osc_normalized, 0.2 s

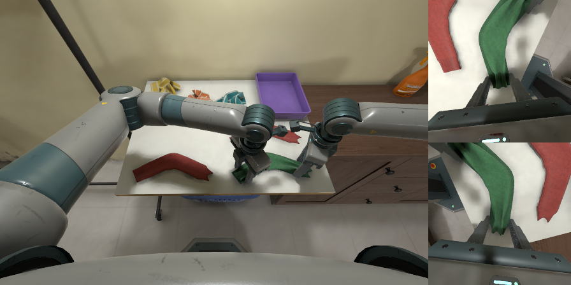R 421 -299 850, 0 0 -100, 90 -43 0, 54. L 400 -101 852, 0 0 -100, -88 -47 0, 54. Base. Head 0 56. Camera 126 -3 1444, 56 0 -83, 0 -100 0

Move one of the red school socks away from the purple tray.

[-0.005, -0.004, 0.000, 0.002, 0.002, -0.013, 0.00, 0.002, -0.003, -0.003, 0.001, 0.001, 0.001, 0.00, 0.000, 0.000, 0.000, 0.000, 0.000]
